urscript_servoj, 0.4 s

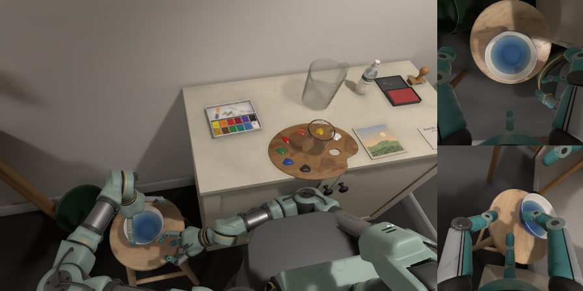R joints 54 -16 -99 81 -162 40 -70, 312 387 545, 10 83 -55, 99 -10 3, 49, tips 0 -33 147, 28 16 147, -28 16 146. L joints 80 75 -90 101 -124 97 -74, 421 472 611, 0 0 -100, 33 -94 0, 142, tips 0 97 137, 84 -48 138, -84 -48 137. Torso joints 93. Camera 24 279 1563, 55 -12 -83, -19 -98 2
servoj([0.9366, -0.2800, -1.7277, 1.4109, -2.8242, 0.6941, -1.2198]) # right
rq_move(167) # right
set_thumb([0.000, -0.033, 0.147]) # right
set_index([0.028, 0.016, 0.147]) # right
set_middle([-0.028, 0.016, 0.146]) # right
servoj([1.3928, 1.3165, -1.5652, 1.7667, -2.1702, 1.7000, -1.2922]) # left
rq_move(0) # left
set_thumb([0.000, 0.097, 0.137]) # left
set_index([0.084, -0.048, 0.138]) # left
set_middle([-0.084, -0.048, 0.137]) # left
set_torso([0.093])

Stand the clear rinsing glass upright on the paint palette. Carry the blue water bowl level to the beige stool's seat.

halt
